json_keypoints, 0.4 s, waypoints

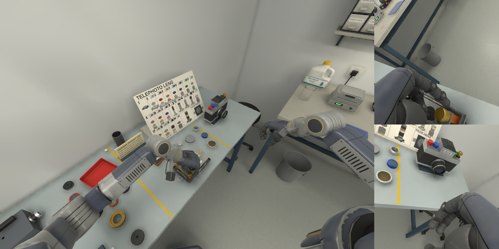R 484 -399 191, 0 0 -100, 99 17 0, 21, tips 14 29 124, 23 64 125, 7 65 125, -10 40 66, -21 39 60. L 432 -61 74, 0 0 -100, -8 100 0, 4, tips 0 -32 124, 30 -56 126, 7 -45 71, -9 -41 63, -22 -40 57. Base. Camera 114 -11 701, 70 -8 -71, -11 -99 0
{"right": {"points": [483.6, -399.1, 311.0, 463.7, -402.2, 191.0, 504.3, -395.3, 191.1], "thumb": [14.5, 28.7, 124.3], "index": [23.4, 64.4, 125.0], "middle": [6.6, 65.3, 125.3], "ring": [-9.8, 39.6, 65.9], "little": [-21.0, 38.9, 59.9]}, "left": {"points": [432.1, -61.5, 193.9, 431.2, -49.2, 74.0, 433.0, -72.7, 73.9], "thumb": [-0.4, -32.0, 124.5], "index": [29.7, -56.3, 126.0], "middle": [6.6, -44.9, 70.9], "ring": [-9.5, -40.7, 63.3], "little": [-21.7, -40.4, 56.7]}, "base": [0.0, 0.0, 0.000]}

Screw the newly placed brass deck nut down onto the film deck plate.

{"right": {"points": [483.3, -398.9, 311.0, 463.5, -402.0, 190.9, 504.0, -395.1, 191.1], "thumb": [14.6, 28.8, 124.3], "index": [23.4, 64.8, 125.6], "middle": [6.6, 65.1, 125.3], "ring": [-9.9, 40.0, 65.4], "little": [-21.2, 39.7, 59.3]}, "left": {"points": [431.7, -60.8, 194.4, 430.4, -43.6, 74.4, 433.0, -78.3, 74.5], "thumb": [16.2, -25.4, 124.0], "index": [15.3, -62.9, 125.5], "middle": [6.6, -44.9, 71.0], "ring": [-9.5, -40.7, 63.5], "little": [-20.9, -40.6, 55.7]}, "base": [0.1, -0.7, 0.000]}
